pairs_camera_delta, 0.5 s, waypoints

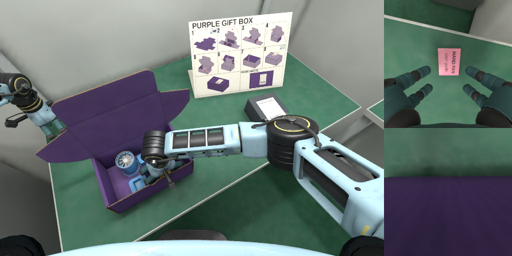R -100 155 661, -4 49 87, -86 42 -28, 35, tips 19 -26 111, 19 25 111, -19 25 111, -19 -26 111. L -486 5 687, 0 54 84, -64 -65 41, 56, tips 19 36 118, 19 -36 118, -19 -36 118, -19 36 118. Base. Head 0 57. Camera 641, 0 -54 -84

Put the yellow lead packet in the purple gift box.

R: position x=+0 y=-2 z=-2 rotation rx=+0.6 ry=-0.2 rz=+0.1 grip=-15 thumb thumb_x=+0 thumb_y=+1 thumb_z=-1 index index_x=+0 index_y=-2 index_z=-1 middle middle_x=+0 middle_y=-2 middle_z=-1 ring ring_x=+0 ring_y=+2 ring_z=-1 | L: position x=-6 y=+14 z=+22 grip=+1 index index_x=+0 index_y=+0 index_z=+0 middle middle_x=+0 middle_y=+0 middle_z=+0 | base forward=+0 left=+0 turn_left=+0.0
